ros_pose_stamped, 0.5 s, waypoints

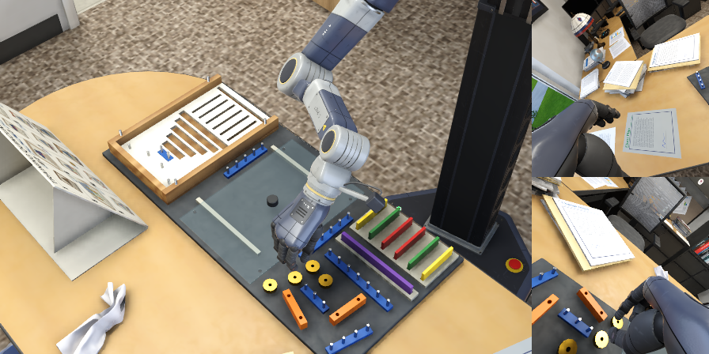R 572 -108 100, 7 -1 -100, 98 -19 7, 3, tips 15 34 124, 16 60 125, 7 44 75, -10 40 66, -21 39 60. L 371 335 413, 0 0 -100, -100 0 0, 96, tips 15 12 123, 21 -106 124, 4 -106 125, -13 -107 122, -28 -104 102. Base. Camera 1179 297 1189, -52 -40 -76, -58 82 -4
right_pose: {position: {x: 0.5721, y: -0.1085, z: 0.1003}, orientation: {x: 0.770, y: 0.637, z: 0.024, w: 0.028}}
right_gripper: {position: 0.0034}
right_thumb: {thumb_x: 0.0148, thumb_y: 0.0337, thumb_z: 0.1244}
right_index: {index_x: 0.0157, index_y: 0.0605, index_z: 0.1251}
right_middle: {middle_x: 0.0065, middle_y: 0.0438, middle_z: 0.0746}
right_ring: {ring_x: -0.0100, ring_y: 0.0404, ring_z: 0.0659}
right_little: {little_x: -0.0211, little_y: 0.0392, little_z: 0.0597}
left_pose: {position: {x: 0.3711, y: 0.3347, z: 0.4130}, orientation: {x: 0.707, y: -0.707, z: -0.001, w: 0.002}}
left_gripper: {position: 0.0960}
left_thumb: {thumb_x: 0.0150, thumb_y: 0.0120, thumb_z: 0.1231}
left_index: {index_x: 0.0211, index_y: -0.1056, index_z: 0.1242}
left_middle: {middle_x: 0.0040, middle_y: -0.1062, middle_z: 0.1253}
left_ring: {ring_x: -0.0125, ring_y: -0.1069, ring_z: 0.1215}
left_little: {little_x: -0.0281, little_y: -0.1044, little_z: 0.1022}
base: {forward: 0.0000, left: 0.0000, turn_left: 0.000}

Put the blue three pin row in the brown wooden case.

right_pose: {position: {x: 0.5826, y: -0.0667, z: 0.0799}, orientation: {x: 0.796, y: 0.603, z: 0.025, w: 0.036}}
right_thumb: {thumb_x: 0.0149, thumb_y: 0.0336, thumb_z: 0.1245}
right_index: {index_x: 0.0151, index_y: 0.0597, index_z: 0.1250}
right_middle: {middle_x: 0.0065, middle_y: 0.0439, middle_z: 0.0747}
right_ring: {ring_x: -0.0101, ring_y: 0.0402, ring_z: 0.0654}
right_little: {little_x: -0.0208, little_y: 0.0392, little_z: 0.0598}
left_pose: {position: {x: 0.3709, y: 0.3348, z: 0.4130}, orientation: {x: 0.707, y: -0.707, z: 0.000, w: 0.003}}
base: {forward: -0.0002, left: 0.0000, turn_left: 0.000}
